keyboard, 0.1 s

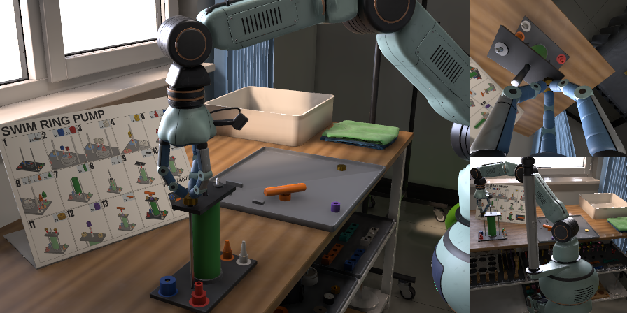R -79 357 878, 0 100 2, -33 2 -95, 8, tips 0 -13 147, 11 4 146, -9 6 146. Base. Camera 565, 0 32 95, 100 0 0

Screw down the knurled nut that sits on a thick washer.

> e11 z4
